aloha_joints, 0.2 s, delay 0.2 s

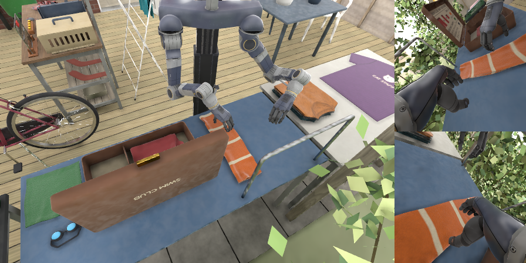R joints -11 21 -23 102 22 -84 -19, 414 65 897, 3 3 -100, 51 86 4, 76, tips 15 1 124, 21 92 125, 4 92 125, -12 92 122, -28 93 108. L joints 83 44 -58 102 78 -86 -47, 444 327 977, 19 -9 -98, -68 70 -20, 42, tips 15 -18 124, 21 -75 125, 4 -76 125, -13 -76 122, -27 -78 109. Torso joints 594. Base. Camera 1167 -134 1806, -61 5 -79, 5 100 2
[1.451, 0.768, -1.007, 1.787, 1.368, -1.500, -0.815, 0.44, 0.015, -0.018, 0.124, 0.021, -0.075, 0.125, 0.004, -0.076, 0.125, -0.013, -0.076, 0.122, -0.027, -0.078, 0.109, -0.198, 0.361, -0.396, 1.787, 0.391, -1.468, -0.329, 0.79, 0.015, 0.001, 0.124, 0.021, 0.092, 0.125, 0.004, 0.092, 0.125, -0.012, 0.092, 0.122, -0.028, 0.093, 0.108, 0.594, 0.000, 0.000, 0.000]

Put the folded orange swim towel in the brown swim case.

[1.668, 0.711, -0.963, 1.898, 1.430, -1.627, -0.805, 0.44, 0.015, -0.018, 0.124, 0.021, -0.075, 0.125, 0.004, -0.076, 0.125, -0.012, -0.076, 0.122, -0.027, -0.078, 0.109, -0.284, 0.403, -0.399, 1.724, 0.226, -1.406, -0.040, 0.79, 0.015, 0.002, 0.124, 0.021, 0.092, 0.125, 0.004, 0.093, 0.125, -0.012, 0.092, 0.122, -0.027, 0.093, 0.108, 0.595, 0.000, 0.000, 0.000]
